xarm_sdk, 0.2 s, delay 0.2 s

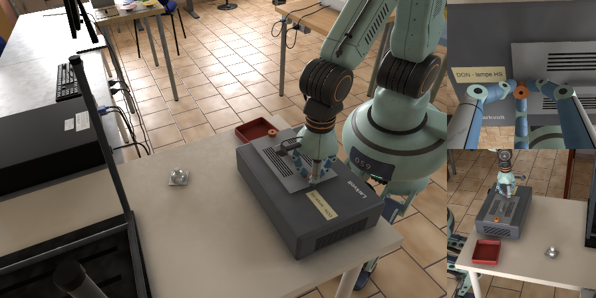R 361 -12 123, 0 0 -100, -78 -62 -1, 18, tips 0 -17 146, 14 8 146, -16 9 146. Base. Camera 825 254 664, -46 -60 -65, -74 67 -9
arm.set_servo_cartesian([360.7, -12.4, 123.3, -179.6, 0.1, -51.5])
arm.set_gripper_position(108)
arm.move_thumb(0.0, -16.8, 146.1)
arm.move_index(14.3, 8.0, 145.6)
arm.move_middle(-15.8, 8.5, 145.8)
base.move(0.0, 0.0, 0.0)

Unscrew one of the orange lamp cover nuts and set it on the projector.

arm.set_servo_cartesian([359.8, -12.0, 124.3, -179.7, -0.2, -0.1])
arm.set_gripper_position(18)
arm.move_thumb(0.0, -3.0, 139.0)
arm.move_index(-3.0, -1.4, 134.9)
arm.move_middle(1.9, -1.9, 135.0)
